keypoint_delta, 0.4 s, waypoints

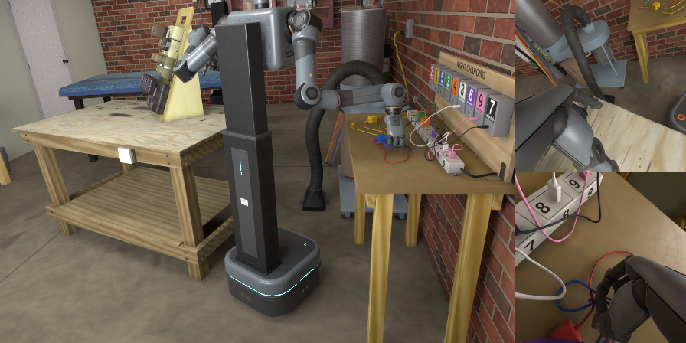R 544 546 1468, 12 89 43, -15 45 -88, 0, tips 17 39 109, 24 50 110, 6 44 70, -13 41 62. L -276 297 2170, -11 98 -18, -87 -18 -46, 71, tips 17 13 122, 29 -104 124, 6 -44 75, -13 -40 67. Base. Camera 1438, -3 39 92, 100 8 0

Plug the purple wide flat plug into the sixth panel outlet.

R506485497501501501502501501t502511493i499488491m500500495r500501495 L500500500t500500500i500498500m500500500r500500499 B500500500
